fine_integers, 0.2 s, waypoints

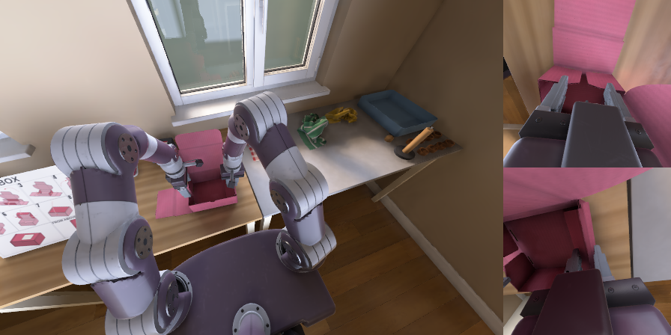R 417 -70 846, 3 11 -99, -11 -99 -11, 27. L 447 122 869, 2 0 -100, 99 -11 2, 70. Base. Camera 9 -25 1515, 56 -19 -81, -33 -94 0
41653,-7042,84554,-30271,1702,-369,2653,44684,12184,86937,23330,20815,229,7042,0,0,0

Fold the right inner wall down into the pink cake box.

41859,-7231,82717,-31426,1765,-118,2046,44661,12249,86338,23354,20862,143,7081,-5,2,0
